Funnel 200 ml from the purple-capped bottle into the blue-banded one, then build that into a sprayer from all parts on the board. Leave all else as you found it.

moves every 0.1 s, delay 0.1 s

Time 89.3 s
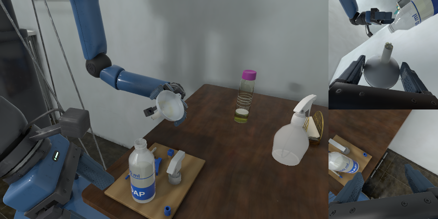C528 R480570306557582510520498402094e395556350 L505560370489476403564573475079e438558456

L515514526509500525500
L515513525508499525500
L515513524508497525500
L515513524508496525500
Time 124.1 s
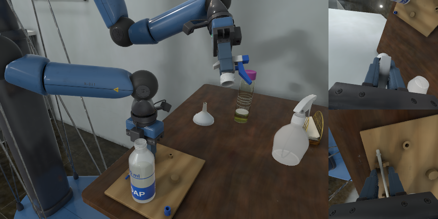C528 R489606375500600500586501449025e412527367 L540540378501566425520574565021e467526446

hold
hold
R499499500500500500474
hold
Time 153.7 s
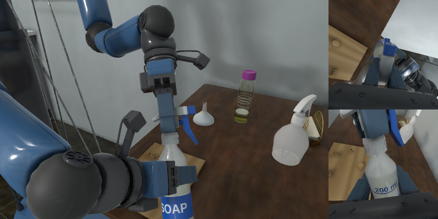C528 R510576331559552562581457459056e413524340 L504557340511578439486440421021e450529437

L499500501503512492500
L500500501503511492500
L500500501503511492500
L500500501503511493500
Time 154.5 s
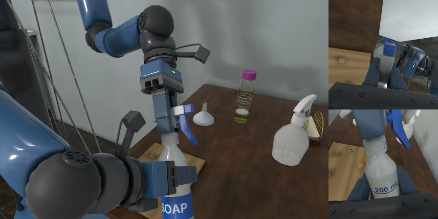C528 R510576331560552561580457459056e412524341 L504557340512578439452450428021e450529437

L499500500502504498500
L499500501502504497500
L499500501502505497500
L499500500501506497500
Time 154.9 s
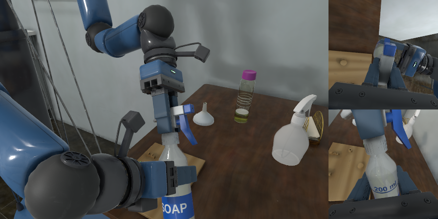C528 R509575331560552561580456459056e412524341 L505557340512578439447453429021e450529437

R499499501499498501490 L499500500501506497500
R500499501500500500500 L499499500500499501500
R500499501 L500499500
hold
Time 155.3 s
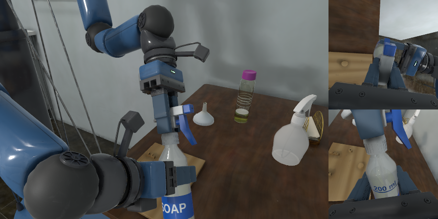C528 R509575331560552561580457458055e412524341 L505558340512579439445454430021e450529437

hold
hold
hold
hold
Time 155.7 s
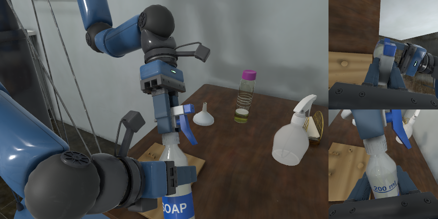C528 R509575331560552561580457458055e412524341 L505557340512579439446454430021e450529437

hold
hold
hold
L499500500500500500525
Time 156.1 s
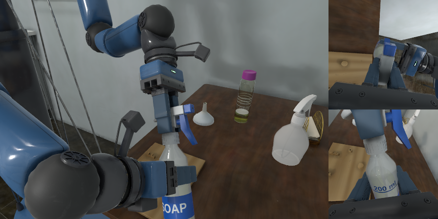C528 R509575331560552561580457458055e412524341 L505557340512579439446454430021e450529437

hold
hold
hold
R500499500
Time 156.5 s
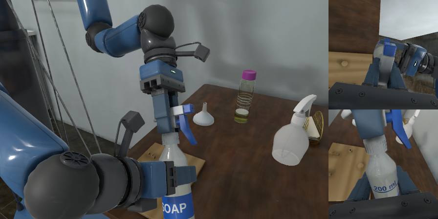C528 R509575331560552561580457458055e412524341 L505557340512579439445454430031e450529437

hold
hold
hold
L500498501
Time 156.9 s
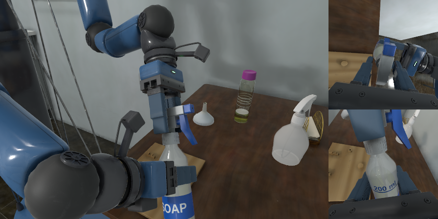C528 R509575331560552561580456458055e412524341 L505558340512579439446454430046e450529437

L499492506
L497484512
L496476519
L496471523500499500534
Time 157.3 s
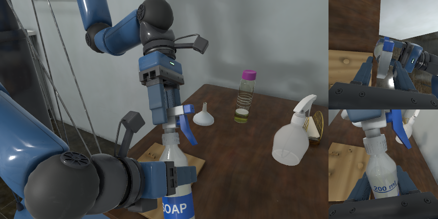C528 R510576330560552561580457458055e412524341 L504553343512579439446454430046e449529438

R497499503503502500500 L502480525502496498500
R494500507507505499500 L511491526506493496500
R490501510511507499500 L519495533509489494500
R488502512514509499500 L524495542512485491500
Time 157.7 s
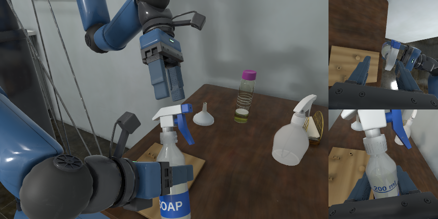C528 R508576333564547561577459451055e410525342 L507545355520581445450460423065e448530442

R487501514515510499500 L525495546513483490500
R487501514515510499500 L526494547513483490500
R487501513515510499500 L526494548513484490500
R487502513515510499500 L525493547513484490500
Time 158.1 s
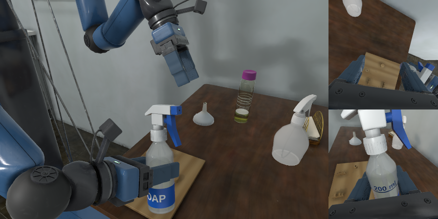C528 R502577339573532560568472432055e401529348 L518543375543585469467483407080e446531445

R487502513516510498500 L521494538511486492500
R487502513516510498500 L515495528508490494500
R487503512515509499500 L508497515504494497500
R488505512514509499500 L502499505502498499500
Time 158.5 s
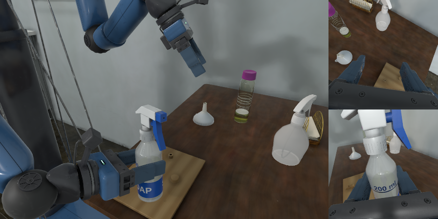C528 R497578344583516554555489417055e392532355 L527541390556582489483499401080e445531446

R492511508510506499500
R496517503504503500500
R499514501
R500508500500500500539
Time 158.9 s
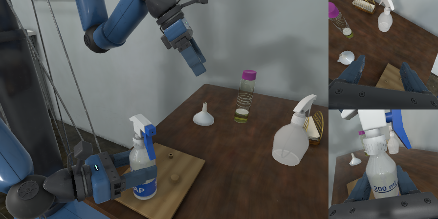C528 R494584347587509548548499413055e390532358 L527541391556582491484500401080e445531446

R500503500
hold
hold
hold
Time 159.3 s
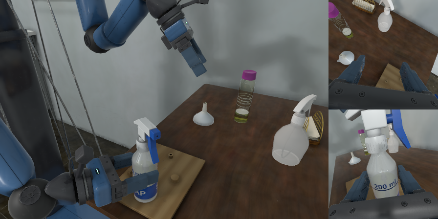C528 R494585347587509548549499413072e391532357 L527541391556582491484500401080e445531446

R500500500
hold
hold
hold
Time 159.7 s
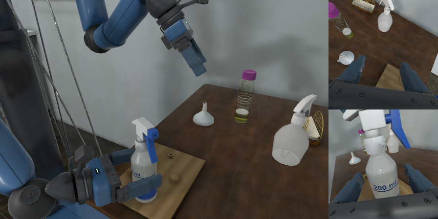C528 R494585347587509548549499413094e391532357 L527541390556582491484500401080e445531446

hold
hold
R494500497
R487500493
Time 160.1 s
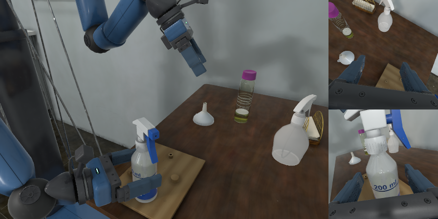C528 R493585347587509548549499413094e391532357 L527541391556582491484500401080e445531446

R481500489
R477498486
R474493485
R473488485
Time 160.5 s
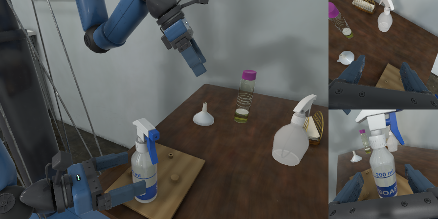C528 R484584342587509548549499413094e387532358 L527541391556582491484500401080e445531446

R477486487
R484488491
R492493496
hold
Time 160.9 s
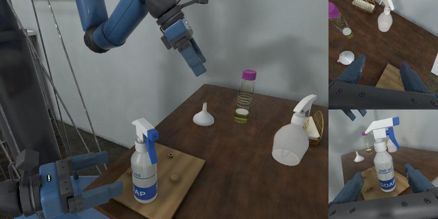C528 R475579337587509548549499413094e382533362 L527541391556582491484500401080e445531446

hold
hold
hold
hold
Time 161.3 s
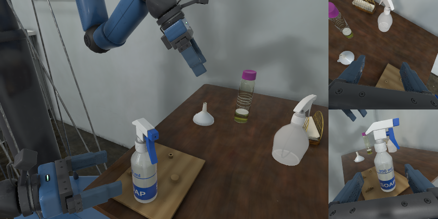C528 R475579337587509548549499413094e382533363 L527541391556582491484500401080e445531446

hold
hold
hold
hold
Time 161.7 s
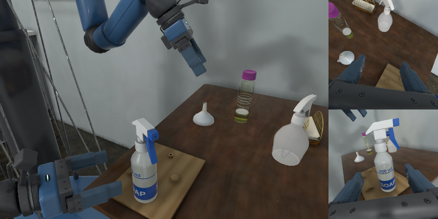C528 R475579337587509548549499413094e382533363 L527541391556582491484500401080e445531446

hold
hold
hold
hold
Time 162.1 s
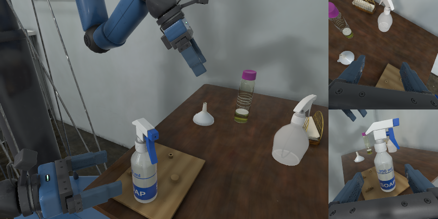C528 R475579337587509548549499413094e382533363 L527541391556582491484500401080e445531446

hold
hold
hold
hold
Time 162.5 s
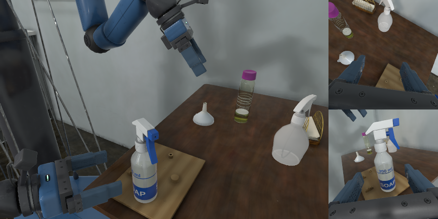C528 R475579337587509548549499413094e382533363 L527541391556582491484500401080e445531446

hold
hold
hold
hold
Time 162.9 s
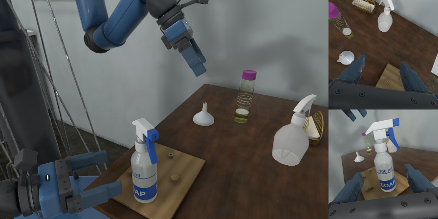C528 R475579337587509548549499413094e382533363 L527541391556582491484500401080e445531446

hold
hold
hold
hold
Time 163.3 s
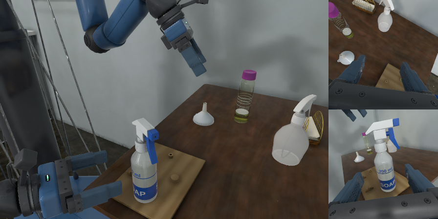C528 R475579337587509548549499413094e382533363 L527541391556582491484500401080e445531446

hold
hold
hold
hold
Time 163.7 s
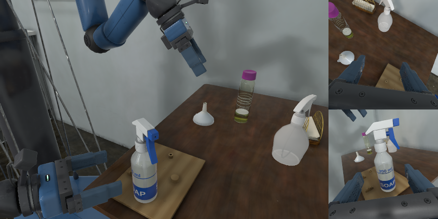C528 R475579337587509548549499413094e382533363 L527541391556582491484500401080e445531446

hold
hold
hold
hold
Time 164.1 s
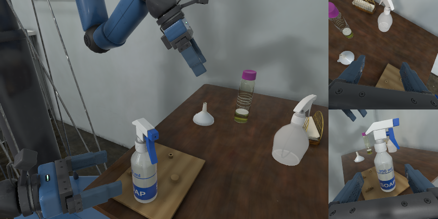C528 R475579337587509548549499413094e382533363 L527541391556582491484500401080e445531446

hold
hold
hold
hold
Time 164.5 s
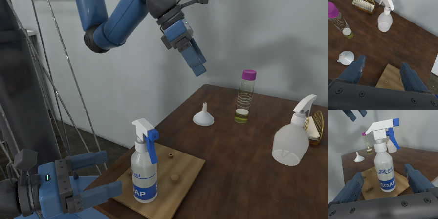C528 R475579337587509548549499413094e382533363 L527541391556582491484500401080e445531446

hold
hold
hold
hold
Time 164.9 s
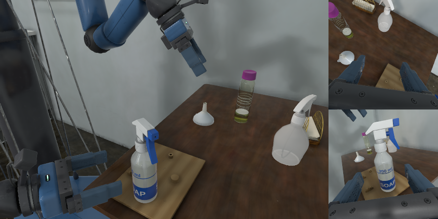C528 R475579337587509548549499413094e382533363 L527541391556582491484500401080e445531446

hold
hold
hold
hold
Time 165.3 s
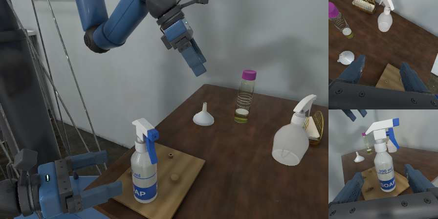C528 R475579337587509548549499413094e382533363 L527541391556582491484500401080e445531446

hold
hold
hold
hold
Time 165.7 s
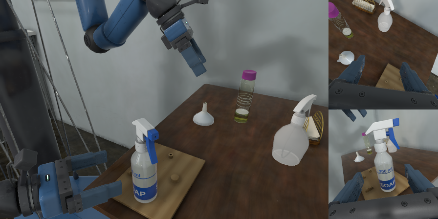C528 R475579337587509548549499413094e382533363 L527541391556582491484500401080e445531446

hold
hold
hold
hold
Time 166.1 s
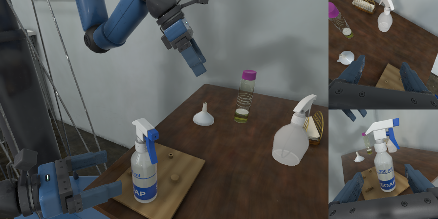C528 R475579337587509548549499413094e382533363 L527541391556582491484500401080e445531446

hold
hold
hold
hold
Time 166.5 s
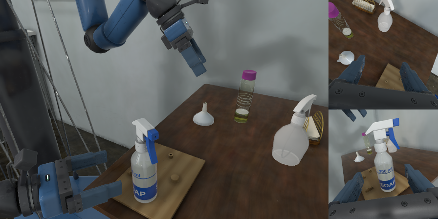C528 R475579337587509548549499413094e382533363 L527541391556582491484500401080e445531446

hold
hold
hold
hold
